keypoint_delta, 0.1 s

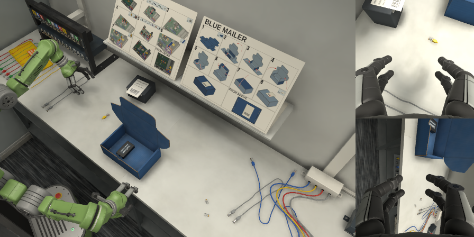R -194 1148 463, 29 77 57, 36 -64 68, 48, tips 18 -32 147, 18 32 147, -18 32 146, -18 -32 147. L -490 1192 1099, 52 84 -17, -30 -1 -95, 97, tips 18 57 146, 18 -56 147, -18 -56 147, -18 56 146. Base. Camera 2168, 0 81 59, 100 0 0

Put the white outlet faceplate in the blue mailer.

R500500500i500500500m500500500r500501500 L467500544514502507492500522t500500499i500499500m500499500r500501500 B500500500
